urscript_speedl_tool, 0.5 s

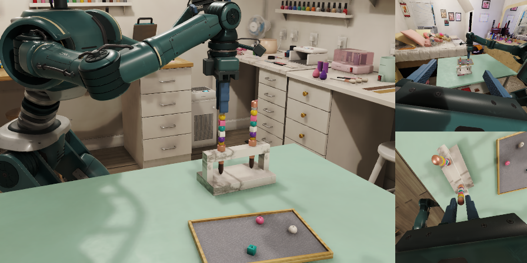R 59 261 965, 0 100 0, 19 0 -98, 21. L 51 48 1511, 16 10 -98, -97 22 -14, 110. Base. Camera 470, 0 32 95, 100 0 0

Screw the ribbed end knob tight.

speedl(in_tool([0.000, 0.000, 0.000, 0.00, 0.00, -1.76]), a=5) # right
rq_move(206) # right
speedl(in_tool([0.000, 0.000, 0.000, 0.00, 0.00, 0.00]), a=5) # left
rq_move(0) # left
set_base([0.000, 0.000, 0.000])
